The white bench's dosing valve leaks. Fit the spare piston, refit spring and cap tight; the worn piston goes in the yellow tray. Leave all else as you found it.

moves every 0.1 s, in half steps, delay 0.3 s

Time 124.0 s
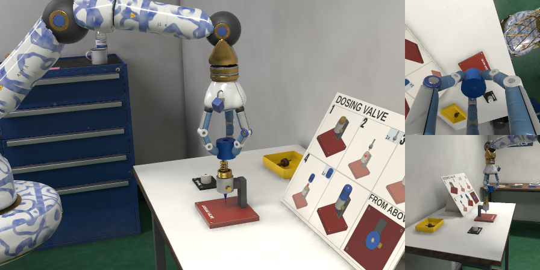C517 R508583524500600500420500560035t500477646i523514646m478513646e428513529

R500522526502470501500
R501518508502488501500
R502512501
R500504500501500498500
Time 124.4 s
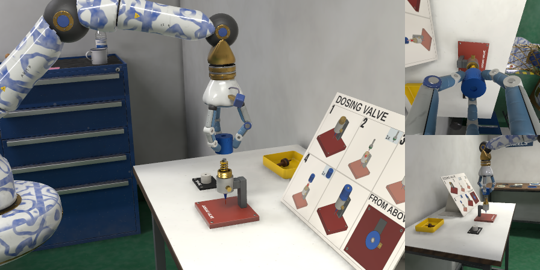C517 R507586537499600500401499515035t500477646i523514646m478513646e427512532

hold
hold
hold
R498510499
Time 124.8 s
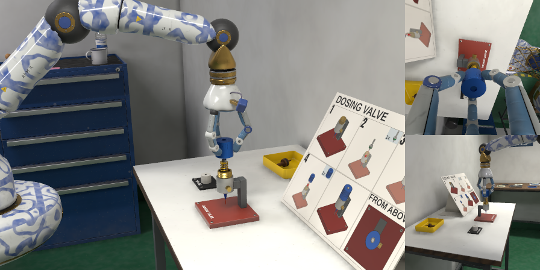C517 R508588538499600501401499512035t500477646i523514646m478513646e428513532

R498522499500498500500
R500532500
R500536500498498499500
R500532500
